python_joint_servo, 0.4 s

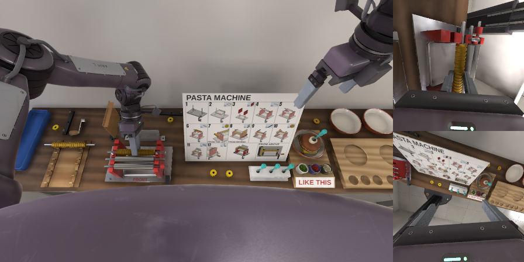R joints 156 58 -136 126 -84 32 126, 377 -278 437, 0 0 -100, 34 -94 0, 110. L joints 84 18 -137 66 -74 44 40, 372 222 114, -67 0 -74, -74 1 67, 23. Torso joints 927. Base. Head 0 63. Camera 120 -1 768, 45 0 -89, 0 -100 0
right.servo_j([2.721, 1.017, -2.381, 2.202, -1.461, 0.555, 2.203])
right.gripper.move(0.110)
left.servo_j([1.471, 0.319, -2.387, 1.159, -1.290, 0.773, 0.693])
left.gripper.move(0.023)
torso.move(0.927)
base.move(0.000, 0.000, 0.000)
head.move(-0.001, 1.099)

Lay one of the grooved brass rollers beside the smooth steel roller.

left.servo_j([1.465, 0.314, -2.387, 1.151, -1.288, 0.774, 0.693])
left.gripper.move(0.038)
